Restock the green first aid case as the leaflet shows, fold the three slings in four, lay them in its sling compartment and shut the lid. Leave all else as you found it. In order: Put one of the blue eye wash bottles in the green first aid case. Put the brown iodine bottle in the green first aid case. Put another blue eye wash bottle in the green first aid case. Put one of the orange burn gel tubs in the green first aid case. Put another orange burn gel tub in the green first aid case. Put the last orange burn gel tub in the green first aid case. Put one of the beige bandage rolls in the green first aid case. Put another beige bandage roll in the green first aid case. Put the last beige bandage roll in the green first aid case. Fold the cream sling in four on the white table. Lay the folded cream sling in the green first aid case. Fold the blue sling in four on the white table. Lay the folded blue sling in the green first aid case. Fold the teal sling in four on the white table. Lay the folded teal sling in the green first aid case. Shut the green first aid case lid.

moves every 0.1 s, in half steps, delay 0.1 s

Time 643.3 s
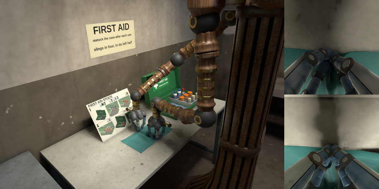C523 R482713576502600498600498506003t500490684i510500684m501512682r486499682e562586610 L516713547498600501507502400007t500506682i513502682m500479679r483500681e572623459

R504504501t500516493i483500492m499484491r516501491 L500508500t500487494i483498489m500510495r514500492
Rt500525487i468499482m498470481r527501480 L501508501t500477488i470498479m500522488r526500484
Rt500534480i456499471m498459472r538501469 L501506501t500469481i459498467m500531480r536501475
Rt500534479i456499470m499458471r539501469 Lt500470481r535502474
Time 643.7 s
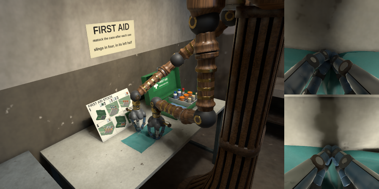C523 R482713576502600497600498506002t500491683i508501683m501512682r488499682e562586610 L515713547498600502507502400000t500505682i512500683m501486676r486497680e572623459

Li459501470r535503475
hold
Rt500533480
hold
